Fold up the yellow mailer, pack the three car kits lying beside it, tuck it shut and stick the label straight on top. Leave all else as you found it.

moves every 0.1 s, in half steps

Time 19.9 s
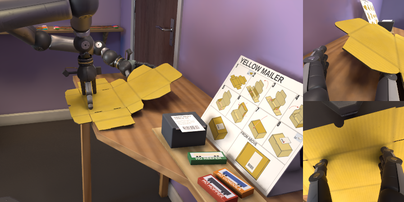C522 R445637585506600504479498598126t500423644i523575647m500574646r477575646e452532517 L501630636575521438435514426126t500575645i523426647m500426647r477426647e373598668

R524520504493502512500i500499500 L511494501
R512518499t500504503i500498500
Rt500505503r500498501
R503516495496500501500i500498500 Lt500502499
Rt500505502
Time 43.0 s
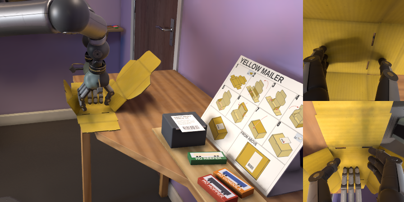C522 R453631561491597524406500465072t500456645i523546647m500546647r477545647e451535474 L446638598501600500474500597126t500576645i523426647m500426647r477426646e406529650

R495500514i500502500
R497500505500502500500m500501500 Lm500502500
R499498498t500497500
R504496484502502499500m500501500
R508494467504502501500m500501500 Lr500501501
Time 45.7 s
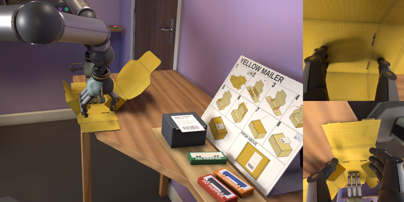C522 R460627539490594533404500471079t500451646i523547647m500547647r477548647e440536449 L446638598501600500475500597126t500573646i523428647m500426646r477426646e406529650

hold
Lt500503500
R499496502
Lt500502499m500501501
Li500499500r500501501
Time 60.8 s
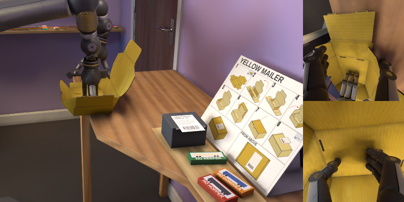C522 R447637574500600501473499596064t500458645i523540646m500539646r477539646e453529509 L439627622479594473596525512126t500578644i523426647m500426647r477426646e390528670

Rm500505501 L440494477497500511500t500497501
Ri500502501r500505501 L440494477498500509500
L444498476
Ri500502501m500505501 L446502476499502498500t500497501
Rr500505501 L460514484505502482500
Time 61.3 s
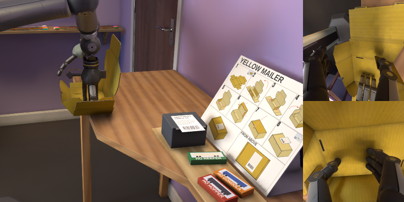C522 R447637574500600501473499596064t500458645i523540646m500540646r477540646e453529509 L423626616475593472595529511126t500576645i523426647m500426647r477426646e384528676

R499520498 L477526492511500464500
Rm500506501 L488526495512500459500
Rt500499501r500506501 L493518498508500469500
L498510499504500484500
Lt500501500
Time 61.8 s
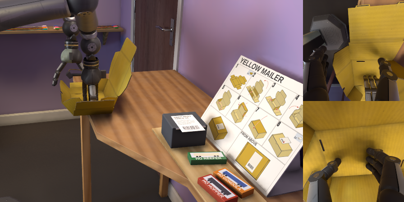C522 R447637574500600501473499596064t500459645i523540647m500540647r477540647e453529509 L420631614502598479599501513126t500574645i523426647m500426647r477426647e376531682

Rt500498500i500502501
Rm500506501
Lt500501500
hold
Rm500507501 L502500499
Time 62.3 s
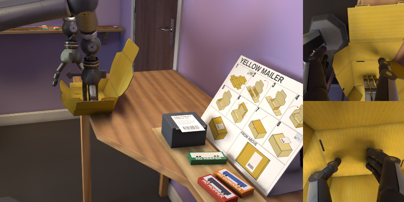C522 R447637574500600501473499596064t500458645i523540647m500540647r477540647e453529508 L420631614502598479599500513126t500575645i523426647m500426647r477426647e376531682

hold
Rr500507501 L502502499t500501499
hold
Rt500497501
hold
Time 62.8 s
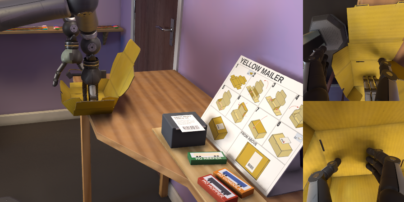C522 R447637574500600501473499596064t500459645i523540647m500540647r477540647e453529508 L420632615502598479599501513126t500575645i523426647m500426647r477426647e376531682

hold
Lt500501500
Rm500507500r500507500 L502498499t500498500i500502500m500501500r500502500
L507498502t500494500i500505500m500505500r500505500
L516500504i500505500r500505500
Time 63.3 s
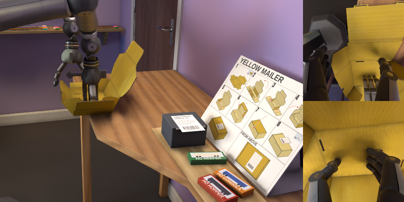C522 R447637574500600501473499596067t500458645i523540647m500542647r477542647e453529509 L421631615502598479599501513126t500574645i523428647m500428647r477429647e376531682

L524500506t500495500i500504500m500504500r500505500e512496491
Rt500497500i500504500r500504500 L533498506t500498500i500499500m500499499r500499500e514492490
Ri500504501m500503501 L536498509t500493502i500503501m500503501r500504501e514496490
Rt500502500i500500501m500500501r500500501 L536500509t500484504i500509502m500508502r500510503e516502489
Rt500506499i500498500m500497500r500497500 L536502509501500498500t500476504i500514503m500514503r500516504e514498490
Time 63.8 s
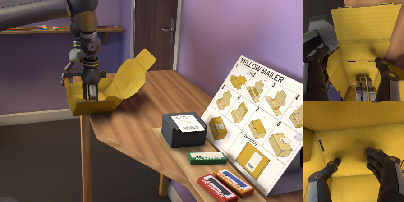C522 R447637574500600501473499596069t500458645i523540646m500544646r477543646e453529509 L429631617502598479599501513113t500564647i523434648m500434648r477432647e380530680

Rt500508499i500497500m500496500r500496500 L535502505t500481503i500510502m500510502r500512503
Rr500496500 L529500492499498498500t500489501i500506501m500506501r500509502
Rt500507500i500498500r500496500 L523500477498496499500t500499499i500501499m500501499r500505500
Rt500504500i500499500 L519500464498494499500t500505498i500499499m500499499r500504500
Rt500503501i500500501 L516500452496494499500t500507497i500498498m500498498r500503499
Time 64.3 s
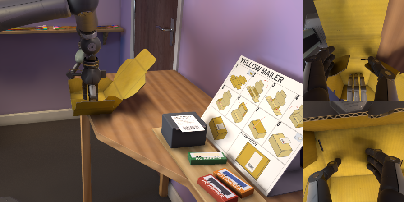C522 R447637575500600501473499596066t500459644i523538646m500542646r477542646e453529509 L435632616503598478599500514086t500548649i523444649m500444649r477440648e384530677

Rt500502501i500501501m500498501r500498501 L515502448496492499500t500511498i500494499m500495499r500498499
L512502447496492499500t500512498i500494499m500494499r500496499
Rt500501500m500499500 L510500454498494499500t500511498i500494499
Rr500499500 L508500462498496499500t500509498m500496499r500495499
Ri500502500m500499500 L506500478498496499500
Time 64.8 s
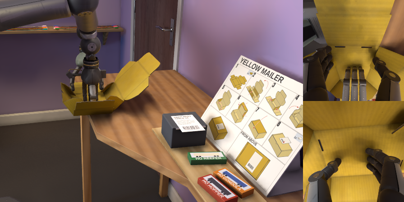C522 R447637575500600501473499596066t500459645i523538646m500542646r477542646e453529509 L439632603505597475598500520106t500561646i523437647m500437647r477438647e390532672

L503500489t500505499i500498499
Rt500500501 L500500494
L499500498m500499500r500498500
L497498511498500501500t500503500i500499500
L491496529496498501500
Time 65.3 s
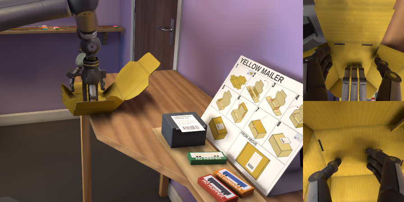C522 R447637575500600501473500596066t500459645i523539646m500543646r477542646e453529509 L439632602506596474598500521112t500565645i523435647m500435647r477436647e390533673

L485492552496496499500
L481488567493496498500e440496545
L480488572493496498500
L480488570493496498500t500501500m500499500r500499500
L486490556494496500500
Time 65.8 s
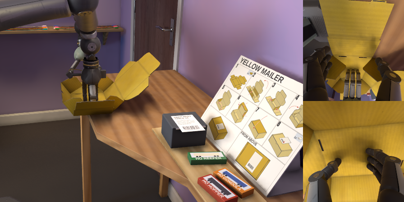C522 R447637575500600500473500596066t500459645i523538646m500543646r477542646e453528510 L434629619509595469597499525115t500567645i523434647m500434647r477435647e373533685

L493496527
Ri500502501
hold
R501500498500500500500 L501500498500500500500
hold
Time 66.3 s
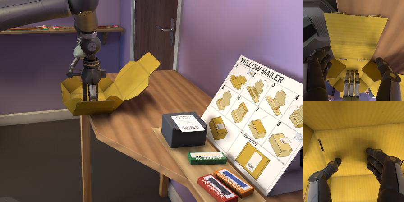C522 R448637575500600500473500596065t500459645i523539646m500542646r477542646e453528509 L433629623509594467597500526116t500568645i523434647m500434647r477434647e370533686

hold
hold
hold
R496512495 L495496504
R494520493500502500500 L492496508
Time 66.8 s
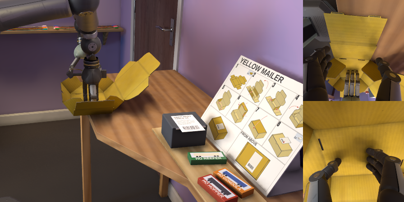C522 R448637575500600500473500596065t500459645i523540646m500541646r477541646e453528509 L433628623509594467597500526116t500568645i523434647m500434647r477434647e369533687

R494522493 L493498506500498500500
R496522493
hold
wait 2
Li500499500
Lt500506498i500494498m500494498r500494498
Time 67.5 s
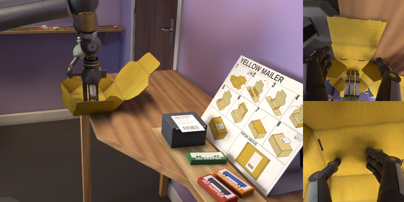C522 R448637575501600501474500596065t500459645i523539646m500541646r477541646e453529509 L432628624509594467596500527117t500568645i523434647m500434647r477434647e368533687

Lt500518492i500482493m500482493r500482493
Lt500527486i500474489m500473488r500473488
Lt500527483i500472485m500474486r500474486
Lt500519486i500480488m500480487r500479487
Lt500513490i500488492
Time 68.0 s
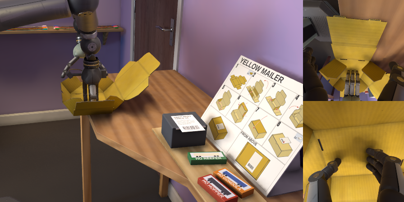C522 R448637575501600501474500596065t500459645i523539646m500541646r477541646e453529509 L432628624509594467596500527126t500595631i523403632m500403633r477404633e368533687

hold
hold
L503502503491506498500
L506506509481512497500
L510512514468520496500
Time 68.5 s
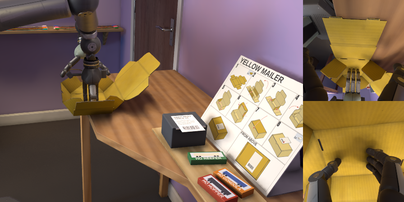C522 R448637575501600501474500596065t500459645i523540646m500541646r477541646e453529509 L433629625508590457598501520126t500602625i523397629m500400630r477398629e366535689

L513514517459524495500
L515516519455526494500
L515516517455526494500
L516514504464522495500
L515512486474516497500
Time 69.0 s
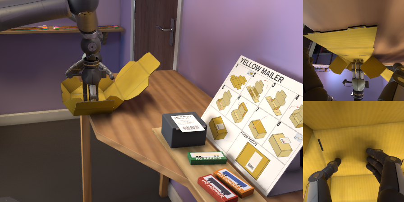C522 R448637575500600501474500596065t500459645i523539646m500541646r477541646e453529509 L437633628498568426600500497126t500602625i523397629m500400630r477398629e367545689

L513510465485508498500
L513508449
L511508443
L510508445
L495502460
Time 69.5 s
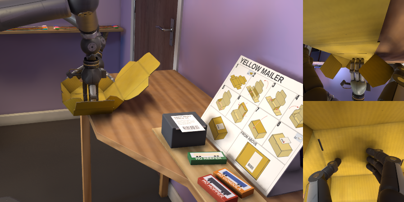C522 R448637575500600501474500596065t500459645i523539646m500541646r477541646e453529509 L440635615496564423600500495126t500602625i523397629m500400630r477398629e373550686

L476498473e489494505
L466494480e480494512
L466494482
L476498480501492502500
L487500475501482502500
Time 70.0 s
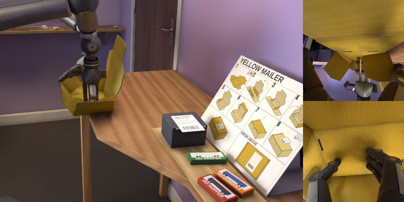C522 R448637575500600500474500596065t500459645i523539646m500541646r477541646e453529509 L433634610500564423600500501126t500604624i523397629m500400630r477398629e368550689

L496498470500476500500t500498501
L502498468500474500500
L503498474500478500500
L502500479500484500500
L502500485500492500500
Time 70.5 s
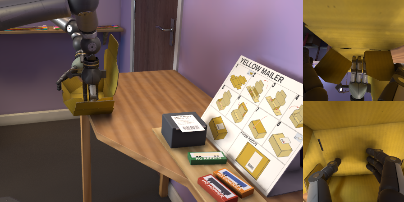C522 R448637575501600500474500596065t500459645i523539646m500541646r477541646e453529509 L433634605516564425598500521126t500602625i523397629m500400630r477396627e360554692

hold
L501500496
Lr500502502
Li500502501m500502501
Li500506504m500506504r500502501
L501500498i500510505m500509505r500502501
L504498499i500511507m500511507
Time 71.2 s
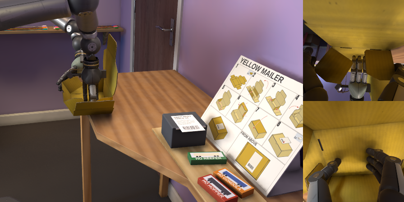C522 R448637575501600500474500596065t500459645i523539646m500541646r477541646e453529509 L433633605516564425598501521126t500602625i523406633m500407634r477398629e360554692

L504496501i500511507m500512508
L505496503i500511508m500511508
L505498503t500501500i500511507m500511507
L505498503i500512507m500499499
L505496503t500499501i500501500m500502501r500501501
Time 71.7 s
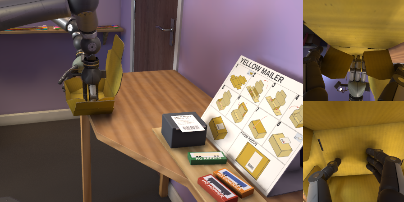C522 R448637575501600500474500596065t500459645i523539646m500541646r477541646e453529509 L434633606516564425598500521126t500603624i523421644m500416641r477400630e360553692

L502496501t500495504i500499499m500502501r500502501
L502496501t500492506i500500499m500506503r500504503
L503494503t500492506i500503501m500507503r500504503
L503494503
L503496503t500495504i500503502m500507503r500503502
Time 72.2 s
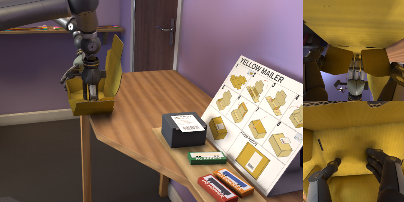C522 R448637575501600500474500596065t500459645i523539646m500541646r477541646e453529509 L435632607516564425598500521126t500597629i523422643m500419642r477404633e360553692

L503496503m500506503r500503502
L503494503m500506503r500503502
L505494503t500497502i500502501m500506503
Lt500496503i500504502m500508504r500504502
Lm500508504r500504502
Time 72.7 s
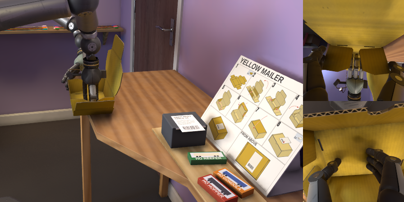C522 R448637575501600500474500596065t500459645i523539646m500541646r477541646e453529509 L436631608516564425598500521126t500594631i523425645m500421644r477407635e360553692

Lt500497503m500509504r500504502
Lt500496504i500503502m500510505r500504502
Lt500495503i500503501m500510504
Lt500494504i500504502m500511505r500504502
Lm500512504
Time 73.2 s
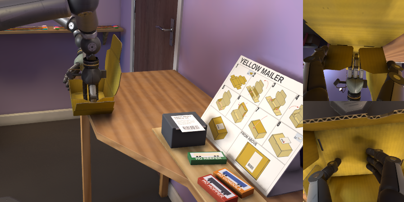C522 R448637575501600500474500596065t500459645i523539646m500541646r477541646e453529509 L436631608516564425598500521126t500592634i523430647m500423645r477413638e360552692

hold
hold
Lt500495503i500502500m500511503r500502501
hold
L499502496i500502501m500511504
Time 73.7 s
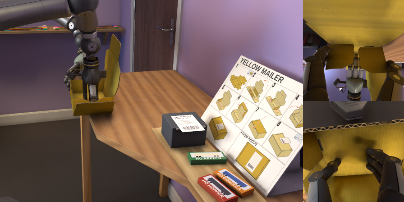C522 R448637575501600500474500596065t500459645i523539646m500541646r477541646e453529509 L436631608516564425598500521126t500590635i523433649m500427646r477416639e360552692

L499502498t500495503r500502501
L499502498m500511504
L499502498
L498502501
Lm500511503
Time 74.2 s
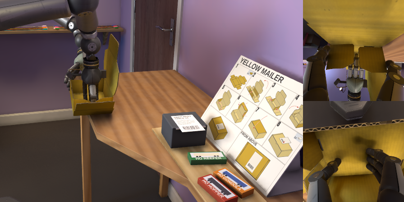C522 R448637575501600500474500596065t500459645i523539646m500541646r477541646e453529509 L435631609516564425598500521126t500589636i523434649m500428647r477417640e359552692

Lm500511503
hold
Li500501500
Lm500511503
hold
Lt500497502m500507502
L503500495t500499500m500501500
L502500493t500501500i500499500m500499500r500499500
L502500491t500501499i500498500m500499500r500499499
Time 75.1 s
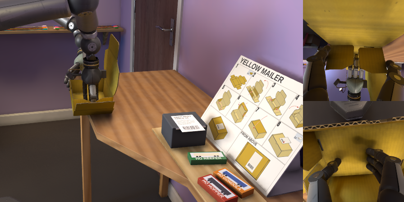C522 R448637575501600500474500596065t500459645i523539646m500541646r477541646e453529509 L436631609516564425598500521126t500590635i523435650m500427646r477417640e360552692

L503500489t500501499r500498499
L503500487t500501499i500498499m500501501r500498498
L503498487t500503497i500496498m500501500r500496497
L503498489t500503497r500497498
L504498491t500503498r500499500
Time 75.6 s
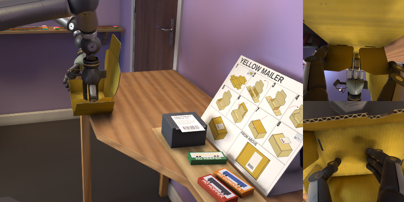C522 R448637575501600500474500596065t500459645i523539646m500541646r477541646e453529509 L436631607516564425598500521126t500594632i523430648m500422645r477414637e361553692

Lm500503501r500501501
Lm500504502r500503502
Lm500505502
Lt500499500
Lt500501499i500498499m500502501r500498500
Lm500501500r500501502
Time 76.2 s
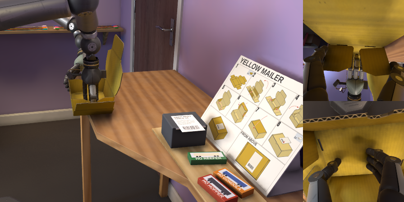C522 R448637575501600500474500596065t500459645i523539646m500541646r477541646e453529509 L436631607516564425598500521126t500596630i523429647m500422644r477415639e361553692

Lt500502499r500505504
Lm500501500r500509506
Lt500498502i500502501m500502501r500501500
Lt500493505i500505502m500504502
Lt500489507i500508502m500507503r500502500
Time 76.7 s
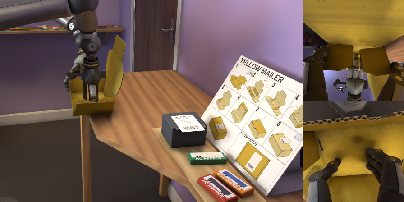C522 R448637575501600500474500596065t500459645i523539646m500541646r477541646e453529509 L436631607516564425598500521126t500597630i523429647m500421644r477416640e361553692

Li500506502r500504502
Lt500491506i500505502m500509504r500505503
Lt500494504i500505501m500510504
Li500505501r500503502
L501500496i500506501m500509504r500503502
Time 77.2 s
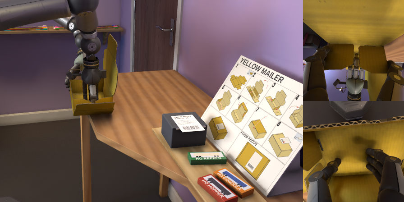C522 R448637575501600500474500596065t500459645i523539646m500541646r477541646e453529509 L436631607516564425598500521126t500590634i523433649m500424645r477420642e361553692

Lt500496503r500504502
Lt500495503i500505500m500510504r500505502
L501502498
Lt500495503
Lt500494504i500504500m500511503r500504502
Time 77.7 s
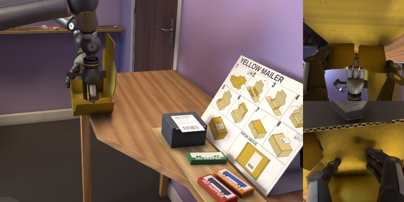C522 R448637575501600500474500596065t500459645i523539646m500541646r477541646e453529509 L436631607516564425598500521126t500589636i523438648m500426647r477424644e361553692

Li500504500r500505503
Li500504500m500512503r500505503
Lt500494504i500504500r500506503
Lt500487508i500511499m500517501r500514503
Lt500489507i500509499m500515501r500512503
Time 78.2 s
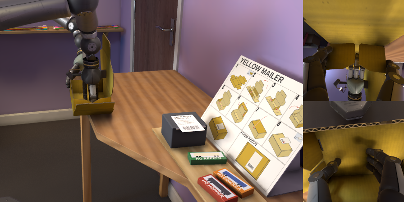C522 R448637575501600500474500596065t500459645i523539646m500541646r477541646e453529509 L435631607516564425598500521126t500587637i523440648m500429647r477427646e360553692

Lt500491506i500508500m500512501r500507502
R494518493 L503500497t500491505i500506500m500510501r500502500
R494508493 L501500498t500491505
R494492493 L498500499i500505501r500502501
R496466493 Lt500492505i500505501m500510502
